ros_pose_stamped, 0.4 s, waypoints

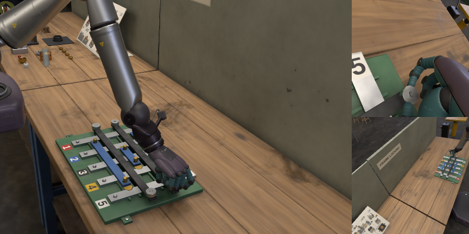R 463 -341 33, 0 1 -100, 56 -83 -1, 13, tips 17 26 107, 23 65 108, 6 44 66, -10 40 59, -21 40 54. Base. Camera -7 -1088 702, 47 76 -45, 86 -51 5
pose: {position: {x: 0.4634, y: -0.3413, z: 0.0333}, orientation: {x: -0.957, y: -0.292, z: 0.000, w: 0.003}}
gripper: {position: 0.0134}
thumb: {thumb_x: 0.0167, thumb_y: 0.0261, thumb_z: 0.1068}
index: {index_x: 0.0231, index_y: 0.0652, index_z: 0.1084}
middle: {middle_x: 0.0062, middle_y: 0.0437, middle_z: 0.0662}
ring: {ring_x: -0.0097, ring_y: 0.0401, ring_z: 0.0593}
little: {little_x: -0.0212, little_y: 0.0399, little_z: 0.0539}
base: {forward: 0.0000, left: 0.0000, turn_left: 0.000}

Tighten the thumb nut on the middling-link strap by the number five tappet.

pose: {position: {x: 0.4646, y: -0.3407, z: 0.0325}, orientation: {x: -0.974, y: -0.228, z: 0.000, w: 0.000}}
gripper: {position: 0.0000}
thumb: {thumb_x: 0.0197, thumb_y: 0.0446, thumb_z: 0.0984}
index: {index_x: 0.0206, index_y: 0.0470, index_z: 0.0976}
middle: {middle_x: 0.0062, middle_y: 0.0442, middle_z: 0.0633}
ring: {ring_x: -0.0097, ring_y: 0.0414, ring_z: 0.0568}
little: {little_x: -0.0213, little_y: 0.0412, little_z: 0.0516}
